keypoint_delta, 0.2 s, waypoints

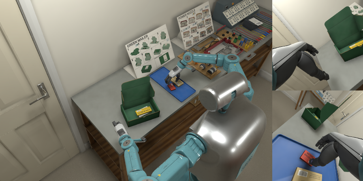R 274 1259 1145, 0 100 0, -91 0 -41, 52, tips 15 14 125, 21 80 125, 4 80 126. L -82 1154 663, -6 91 40, 53 37 -76, 85, tips 15 3 124, 21 -96 125, 4 -97 125. Base. Camera 1336, 0 76 64, 100 0 0

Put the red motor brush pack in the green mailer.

R501508506503499502495500498t500500500i500500500m500499500 L500500500498498503503502497t500500500i500501500m500501500 B500500500
